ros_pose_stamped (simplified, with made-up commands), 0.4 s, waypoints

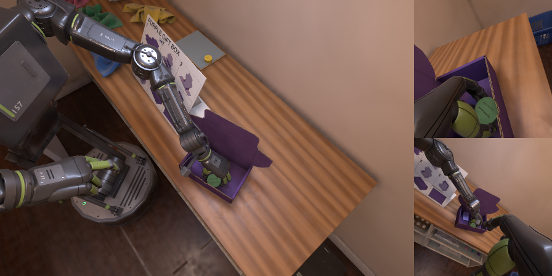R 407 -173 1160, 1 2 -100, 60 80 2, 96, tips 15 -12 123, 24 105 124, 6 106 125, -10 40 66, -22 39 59. L 642 36 782, -3 -13 -99, -100 3 3, 47, tips 16 -14 125, 24 -77 125, 6 -76 126, -10 -43 56, -22 -41 51. Base. Camera 700 -228 1666, -14 43 -89, 95 32 0
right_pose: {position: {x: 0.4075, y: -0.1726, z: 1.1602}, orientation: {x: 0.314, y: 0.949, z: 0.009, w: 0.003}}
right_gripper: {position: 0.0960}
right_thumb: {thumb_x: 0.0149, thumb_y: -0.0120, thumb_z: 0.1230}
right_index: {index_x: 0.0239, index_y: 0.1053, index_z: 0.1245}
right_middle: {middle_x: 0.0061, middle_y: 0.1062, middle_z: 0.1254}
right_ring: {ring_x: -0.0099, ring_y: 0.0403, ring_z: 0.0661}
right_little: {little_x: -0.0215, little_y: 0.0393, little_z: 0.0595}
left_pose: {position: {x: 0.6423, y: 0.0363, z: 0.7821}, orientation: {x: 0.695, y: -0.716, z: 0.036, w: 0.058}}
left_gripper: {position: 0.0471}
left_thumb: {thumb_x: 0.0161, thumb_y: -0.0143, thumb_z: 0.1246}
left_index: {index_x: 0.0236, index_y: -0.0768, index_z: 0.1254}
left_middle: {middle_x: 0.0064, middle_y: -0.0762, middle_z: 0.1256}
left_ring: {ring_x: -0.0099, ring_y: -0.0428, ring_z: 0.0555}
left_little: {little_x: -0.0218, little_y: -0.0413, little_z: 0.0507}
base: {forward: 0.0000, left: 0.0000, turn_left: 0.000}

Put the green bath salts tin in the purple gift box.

right_pose: {position: {x: 0.4074, y: -0.1727, z: 1.1601}, orientation: {x: 0.314, y: 0.949, z: 0.009, w: 0.003}}
right_thumb: {thumb_x: 0.0146, thumb_y: -0.0119, thumb_z: 0.1228}
right_index: {index_x: 0.0240, index_y: 0.1057, index_z: 0.1243}
right_middle: {middle_x: 0.0062, middle_y: 0.1064, middle_z: 0.1253}
right_little: {little_x: -0.0213, little_y: 0.0395, little_z: 0.0595}
left_pose: {position: {x: 0.6541, y: 0.0373, z: 0.7789}, orientation: {x: 0.696, y: -0.715, z: 0.037, w: 0.057}}
left_gripper: {position: 0.0492}
left_thumb: {thumb_x: 0.0161, thumb_y: -0.0117, thumb_z: 0.1245}
left_index: {index_x: 0.0239, index_y: -0.0790, index_z: 0.1252}
left_middle: {middle_x: 0.0064, middle_y: -0.0785, middle_z: 0.1256}
left_ring: {ring_x: -0.0101, ring_y: -0.0423, ring_z: 0.0560}
left_little: {little_x: -0.0214, little_y: -0.0413, little_z: 0.0507}
base: {forward: 0.0001, left: -0.0002, turn_left: 0.000}
